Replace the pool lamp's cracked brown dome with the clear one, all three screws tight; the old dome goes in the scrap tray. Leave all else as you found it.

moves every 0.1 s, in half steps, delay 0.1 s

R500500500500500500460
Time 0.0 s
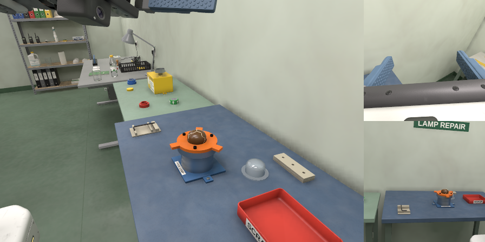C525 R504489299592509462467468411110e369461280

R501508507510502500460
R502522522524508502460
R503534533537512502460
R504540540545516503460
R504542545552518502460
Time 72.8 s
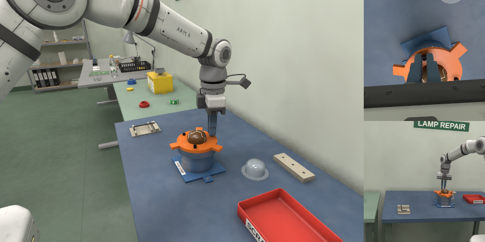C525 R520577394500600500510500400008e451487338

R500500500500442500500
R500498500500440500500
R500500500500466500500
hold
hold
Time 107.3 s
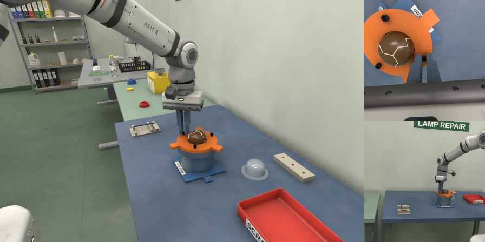C525 R499578398500600500400500505008e439479338

R500500500500380500500
R500500500500380500500
R500500500500380500500
R500500500501380502500
R500500500503380500500
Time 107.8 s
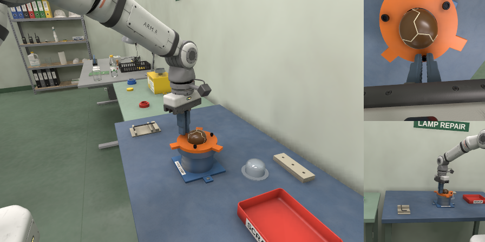C525 R499578398500600500446500416008e439479338

R500500500503380500500
R500498500502404499500
R500496500500448500500
R500496500500480500500
R500496500500484500500
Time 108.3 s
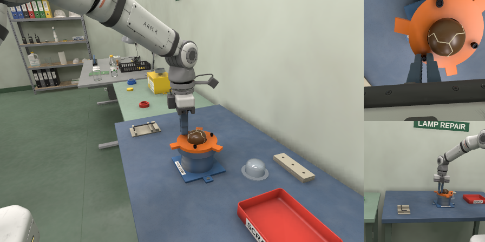C525 R499578398500600500518500402008e439479338

R500498500500466500500
R500498500500442500500
R500500500500442500500
R500500500500466500500
hold
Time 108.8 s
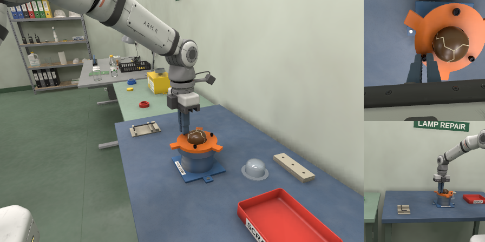C525 R499578398500600500552500414008e439479338

hold
R500502500500496500500
R500502500500492500500
R499504498500490500500
R499502498500492500500
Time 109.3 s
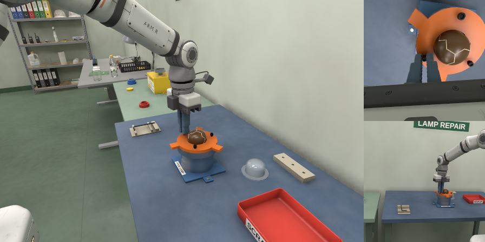C525 R499578398500600500556500417008e439479338

hold
hold
R500500500500500500510
R500500500500500500508
hold
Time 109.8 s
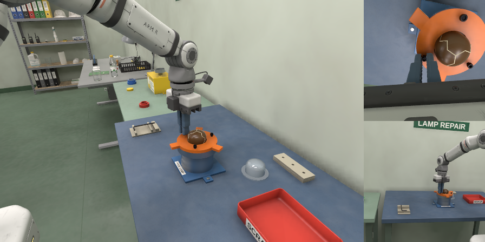C525 R499578398500600500558500419014e439479338

hold
hold
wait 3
R500494500
R499470498500506500500
R495448491500514500500
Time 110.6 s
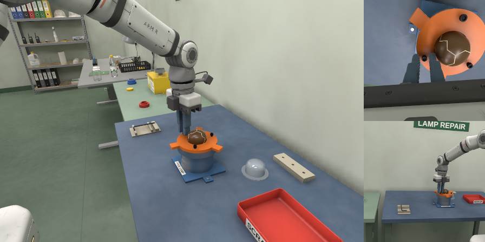C525 R499576398500600500557500418016e439479337

R482450464502526499500
R467470435500534500500
R463488430500532500500
R470496445500524500500
R484500470500514500500
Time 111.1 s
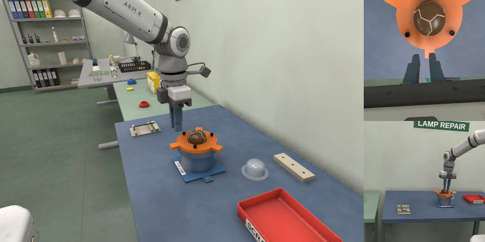C525 R492569385500600501536500407016e431470327

hold
hold
hold
R498500501498500501518
hold
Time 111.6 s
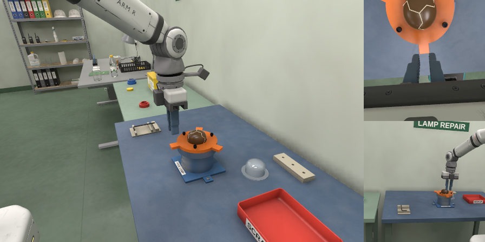C525 R492569383500600500534500406016e430469326

R500500500500500500500
hold
hold
hold
R500510500
R498530501498500501500
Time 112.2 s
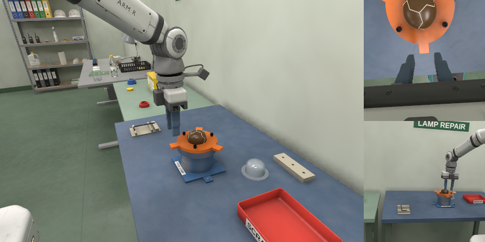C525 R492569384500600500534500406034e430469326

R498546501498498501500
R498550501
R500542500
R500532500
R500522500
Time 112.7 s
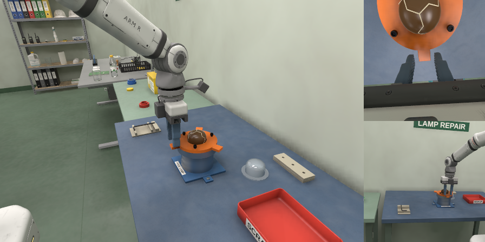C525 R492580384500600500535500406034e434472330

hold
hold
hold
hold
R503500500500500500466
R504498502
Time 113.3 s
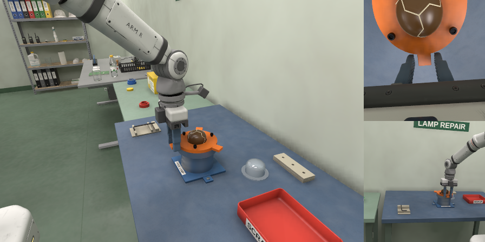C525 R492582384500600500535500406034e434473330

R504498502500502500500
hold
hold
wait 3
R500496500
R500494500
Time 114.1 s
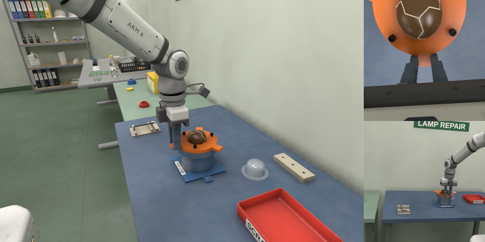C525 R492581384499600500534500406022e434473330

R500490500
R500488500
R500486500
R500486500
R500486500
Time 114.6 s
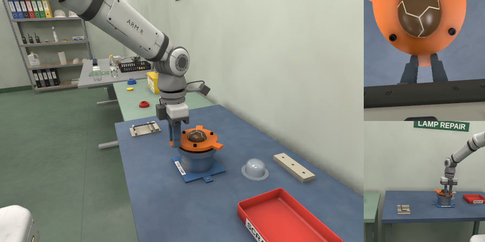C525 R492579384499600499534500406022e434472329

R500490500
R500492500500500497500
hold
hold
hold
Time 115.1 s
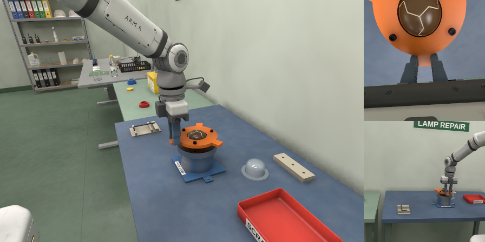C525 R492578384500600499534500406022e433472329

hold
R500488500
R500474500
R500452500
R500440503502498499500
R500436520502494499500
